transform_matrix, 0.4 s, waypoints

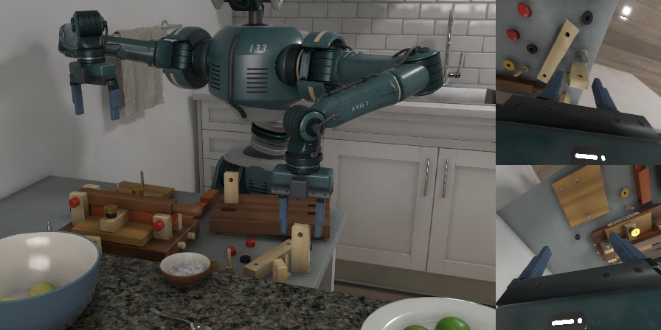R 419 -221 251, -1 0 -100, 0 100 0, 110. L 469 358 94, 0 0 -100, -26 97 0, 55. Base. Camera 1353 774 543, -81 -49 -31, -52 86 -1
right matrix: -1.000 0.001 -0.009 0.419 0.001 1.000 0.002 -0.221 0.009 0.002 -1.000 0.251; gripper: 0.110
left matrix: -0.966 -0.259 0.003 0.469 -0.259 0.966 -0.002 0.358 -0.003 -0.003 -1.000 0.094; gripper: 0.055
base: 0.000 0.000 0.000

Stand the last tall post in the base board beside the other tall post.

left matrix: -0.966 -0.259 0.004 0.469 -0.259 0.966 -0.003 0.358 -0.004 -0.004 -1.000 0.091
